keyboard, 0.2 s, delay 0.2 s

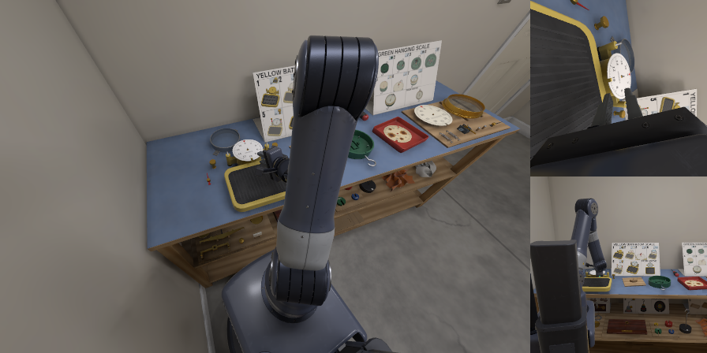R -12 565 528, -49 47 74, -26 -88 38, 24. Base. Camera 675, 0 79 61, 100 0 0

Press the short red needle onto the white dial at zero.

> a37 f5 s6 i2 q7 l13 z4
